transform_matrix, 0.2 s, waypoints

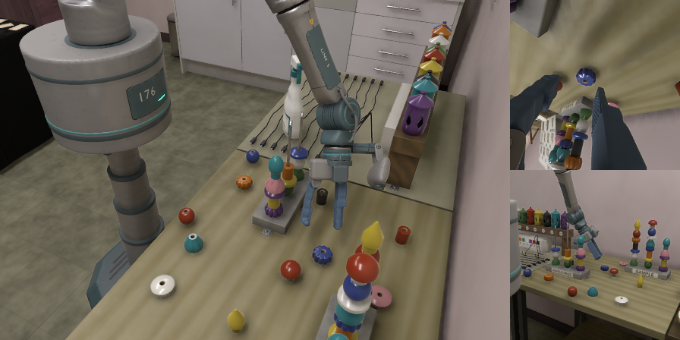R 711 -55 81, 24 -50 -83, 89 46 -2, 58. Base. Camera 829 -688 731, -36 69 -62, 89 46 0
matrix: -0.389 0.888 0.244 0.711 0.732 0.459 -0.504 -0.055 -0.560 -0.017 -0.828 0.081; gripper: 0.058
base: 0.000 0.000 0.000

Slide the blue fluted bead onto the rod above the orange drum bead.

matrix: -0.385 0.887 0.253 0.713 0.730 0.461 -0.505 -0.059 -0.565 -0.010 -0.825 0.074
